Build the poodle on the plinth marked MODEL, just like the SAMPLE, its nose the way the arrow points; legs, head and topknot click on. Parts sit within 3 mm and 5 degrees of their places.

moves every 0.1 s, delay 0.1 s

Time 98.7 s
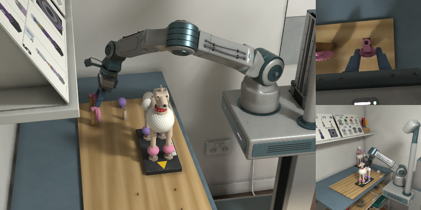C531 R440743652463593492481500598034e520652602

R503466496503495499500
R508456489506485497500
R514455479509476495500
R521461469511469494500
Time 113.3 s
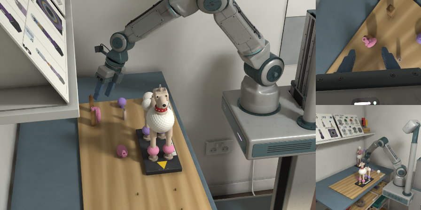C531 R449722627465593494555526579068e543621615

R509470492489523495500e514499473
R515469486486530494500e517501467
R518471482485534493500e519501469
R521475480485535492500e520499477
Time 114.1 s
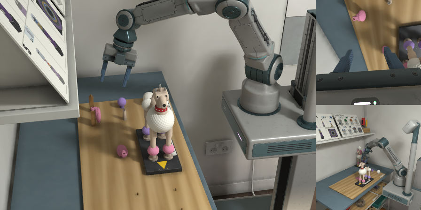C531 R464700613476596484596522483068e558619597

R518482483488537489500
R517482483488537488500
R517483484488537488500
R517483484489537488500e513497495
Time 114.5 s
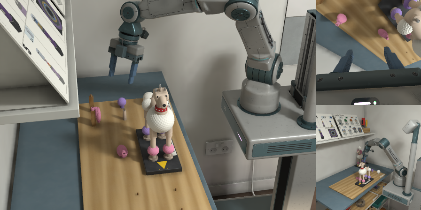C531 R471693607481596480579503438068e564619593

R518483484490537487500e513497496
R517483484491537487500e512500492
R517483484491537487500e511503489
R517483484492537486500
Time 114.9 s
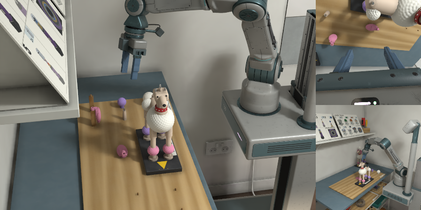C531 R478686600487596476534481408068e570619590

R517483484492537485500
R517482483493537485500
R518482483494537485500
R519481483494537484500
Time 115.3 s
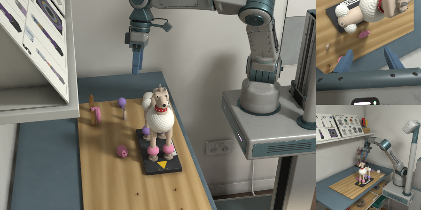C531 R487677592494596471470471409068e574621585

R519480483494537484500e508507487
R519480482496537483500
R522481479496537483500
R524482477497537482500e517497499
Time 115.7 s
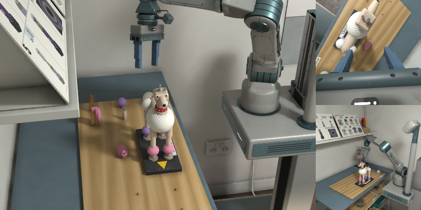C531 R494670585499595468427478436068e579624579

R523494477497534483500e518495502
R520510477498531484500e517497499
R512522482499524488500e510504493
R506524489499515492500
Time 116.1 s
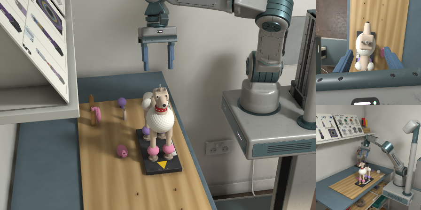C531 R503672576505593465403496475068e585623579

R502517496500507496500
R501507499
R500501500500500500500
hold
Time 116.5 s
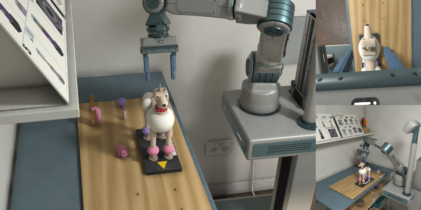C531 R503676575506593464402499481068e585624577

hold
hold
R501510497
R501521495499500499500
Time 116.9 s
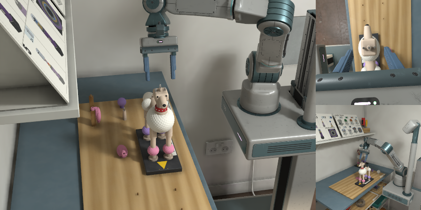C531 R503678575506593464402499481068e585625577

R502528494
R501529494
R501525495e498509490
R501519496
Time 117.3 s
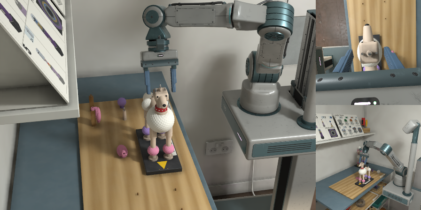C531 R504689572507593463402500481068e585628573

R500510499
hold
hold
hold
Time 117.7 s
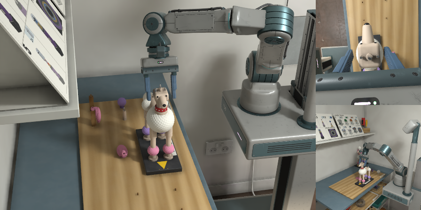C531 R504692572507593463402500481068e585629572

R500499500500499500460
R500499500500499500460
R500500500500500500460
hold
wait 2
